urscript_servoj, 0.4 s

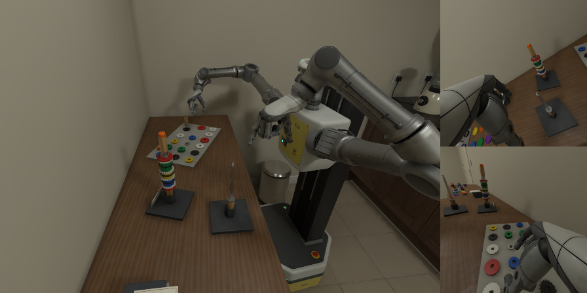R joints 47 105 -42 100 145 -65 -17, 503 -459 166, -26 43 -86, 86 51 -1, 35, tips 14 15 126, 17 86 128, 7 47 80, -10 44 71. L joints 116 102 -65 115 -74 94 -137, 407 313 385, 0 0 -100, -100 0 0, 73, tips 9 10 133, 17 -112 134, 7 -47 80, -10 -43 71. Torso joints 563. Base. Camera 690 834 710, -21 -83 -52, -97 23 2
servoj([0.8164, 1.8322, -0.7410, 1.7418, 2.5336, -1.1315, -0.2951]) # right
rq_move(168) # right
set_thumb([0.014, 0.015, 0.126]) # right
set_index([0.017, 0.086, 0.128]) # right
set_middle([0.007, 0.047, 0.080]) # right
set_ring([-0.010, 0.044, 0.071]) # right
servoj([2.0209, 1.7722, -1.1382, 2.0061, -1.2923, 1.6453, -2.3897]) # left
rq_move(75) # left
set_thumb([0.009, 0.010, 0.133]) # left
set_index([0.017, -0.112, 0.134]) # left
set_middle([0.007, -0.047, 0.080]) # left
set_ring([-0.010, -0.043, 0.071]) # left
set_torso([0.563])
set_base([0.000, 0.000, 0.0000])

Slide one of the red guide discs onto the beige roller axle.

servoj([0.7060, 1.7364, -0.7841, 1.5240, 2.5474, -1.2614, -0.6036]) # right
rq_move(167) # right
set_index([0.016, 0.087, 0.128]) # right
set_middle([0.007, 0.048, 0.080]) # right
set_ring([-0.010, 0.043, 0.072]) # right
servoj([1.9993, 1.8270, -1.1351, 1.9978, -1.2867, 1.6422, -2.4553]) # left
rq_move(74) # left
set_index([0.016, -0.113, 0.135]) # left
